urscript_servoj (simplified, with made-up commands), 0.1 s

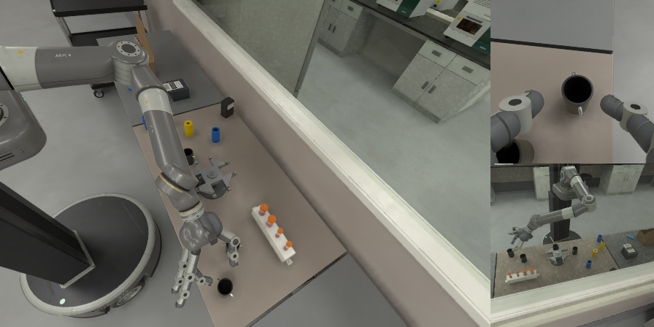R joints 0 97 -72 108 -49 -36 -104, 323 -605 116, -9 -72 -69, -99 14 -3, 58, tips 0 -42 176, 30 122 159, 0 40 178, -30 122 159. Torso joints 768. Camera 226 -703 788, 48 38 -79, 72 -69 11
servoj([-0.0033, 1.6982, -1.2630, 1.8822, -0.8527, -0.6355, -1.8214])
rq_move(158)
set_thumb([0.000, -0.042, 0.176])
set_index([0.030, 0.122, 0.159])
set_middle([0.000, 0.040, 0.178])
set_ring([-0.030, 0.122, 0.159])
set_torso([0.768])

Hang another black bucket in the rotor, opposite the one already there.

servoj([0.0461, 1.7492, -1.2779, 1.8291, -0.8085, -0.6357, -1.8635])
rq_move(156)
set_index([0.030, 0.125, 0.156])
set_middle([0.000, 0.039, 0.178])
set_ring([-0.030, 0.125, 0.156])
